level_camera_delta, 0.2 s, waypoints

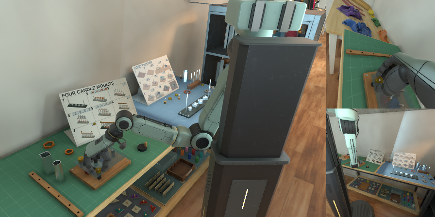R -264 746 805, 0 100 0, -98 0 -19, 21, tips 20 36 149, 31 75 150, 8 77 150, -13 48 79. Base. Camera 821, 1 47 88, 100 -3 0

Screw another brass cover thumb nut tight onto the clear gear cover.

R501500500500500500482t502524491i498489496m499486495r500500497 B500500500
